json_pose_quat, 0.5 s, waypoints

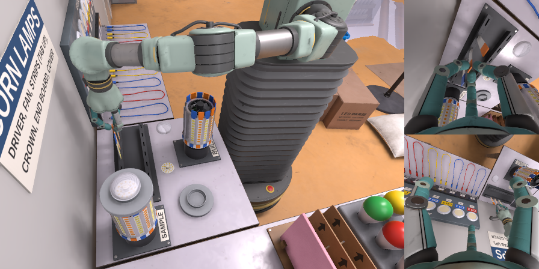R 522 -22 1239, 0 0 -100, 0 100 0, 142, tips 0 -82 147, 71 41 147, -71 41 147. L 639 302 907, 0 -1 -100, -34 -94 1, 10, tips 0 12 147, 12 -7 147, -12 -7 146. Base. Camera 450 822 1449, -11 -66 -75, -99 9 7
{"right": {"position": [0.522, -0.022, 1.239], "rotation": [0.001, 0.000, -1.000, 0.001], "gripper": 0.142, "thumb": [0.000, -0.082, 0.147], "index": [0.071, 0.041, 0.147], "middle": [-0.071, 0.041, 0.147]}, "left": {"position": [0.639, 0.302, 0.907], "rotation": [0.003, 0.985, -0.171, 0.001], "gripper": 0.010, "thumb": [0.000, 0.012, 0.147], "index": [0.012, -0.007, 0.147], "middle": [-0.012, -0.007, 0.146]}, "base": [0.000, 0.000, 0.000]}

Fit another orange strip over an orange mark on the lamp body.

{"right": {"rotation": [0.001, 0.000, -1.000, 0.000]}, "left": {"position": [0.639, 0.302, 0.929], "rotation": [0.003, 0.986, -0.166, 0.001], "gripper": 0.000, "thumb": [0.000, 0.009, 0.146], "index": [0.009, -0.006, 0.146], "middle": [-0.005, -0.004, 0.147]}}
